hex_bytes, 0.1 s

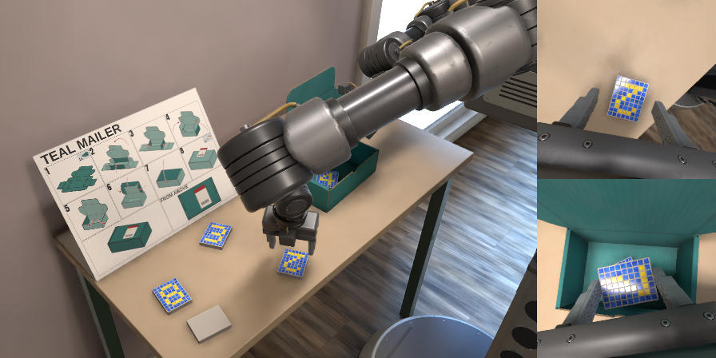R 190 756 1088, -43 88 19, 40 0 92, 73. L 55 814 782, 6 96 26, 97 0 -23, 77. Camera 875, 0 62 78, 100 0 0

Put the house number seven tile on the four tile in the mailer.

82A7C082E7EC8018236CC8008008008008008004DA
